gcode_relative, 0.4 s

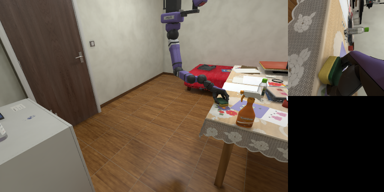R 560 -276 18, 48 -48 -73, 71 70 1, 41, tips 16 20 121, 21 77 123, 4 76 122, -13 75 119, -28 75 107. Base. Camera 661 -1384 562, -55 71 -43, 81 59 -6

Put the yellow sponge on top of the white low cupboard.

G91 G1 X0.5 Y-0.7 Z9.2 A0.0 B0.0 C0.0 S31.1
M100 (thumb) -1.7 -9.2 2.8
M100 (index) 0.0 3.0 1.0
M100 (middle) -0.1 0.3 1.1
M100 (ring) -0.1 -3.1 0.4
M100 (little) 0.0 -3.1 0.1
